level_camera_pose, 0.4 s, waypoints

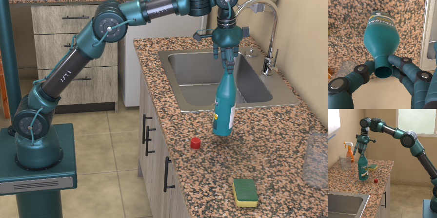R 253 750 1415, 17 99 0, -2 0 100, 20, tips 0 -20 144, 35 82 143, 12 17 146, -12 18 146, -35 82 143. Camera 1050, 3 55 83, 100 -5 0
R563687604517599500498500600020t500500500i500500500m500500500r500500500l500500500

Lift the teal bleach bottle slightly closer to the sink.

R556687621517599502487500599005t500520492i500496502m500484494r500483494l500496502
